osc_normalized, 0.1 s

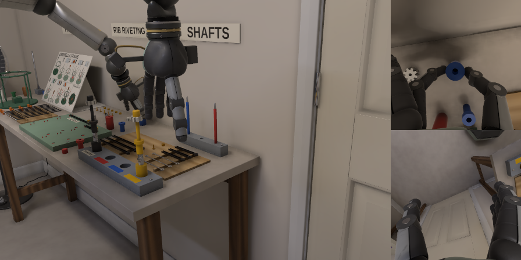R 483 -372 274, 0 0 -100, 0 100 0, 126, tips 0 -75 145, 23 74 147, 0 74 147, -23 74 147. L 584 496 50, 37 9 -92, 16 -99 -3, 29, tips 0 23 146, 23 -100 131, 0 -23 147, -23 -102 129. Base. Camera 325 -989 465, 30 90 -32, 94 -33 -4

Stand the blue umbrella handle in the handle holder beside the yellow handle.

[0.000, 0.000, 0.000, 0.000, 0.000, 0.000, -1.00, 0.000, 0.000, 0.000, 0.000, 0.000, 0.000, 0.000, 0.000, 0.000, 0.000, 0.000, 0.000, 0.000, 0.001, 0.011, 0.000, 0.000, 0.000, 0.82, 0.000, -0.033, -0.012, 0.000, 0.019, 0.019, 0.000, 0.049, -0.018, 0.000, 0.012, 0.013, 0.000, 0.000, 0.000]
